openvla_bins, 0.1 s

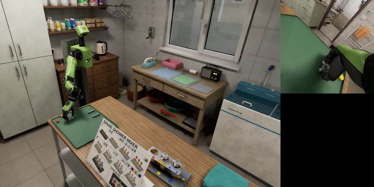R -594 197 1539, -4 88 48, -50 40 -77, 42, tips 15 18 124, 24 75 125, 6 75 125, -10 40 66. Base. Camera 1775, 3 -88 -47

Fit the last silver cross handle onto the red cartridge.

128 128 128 128 128 128 111 128 128 128 128 128 128 128 128 128 128 128 128 128 128 128
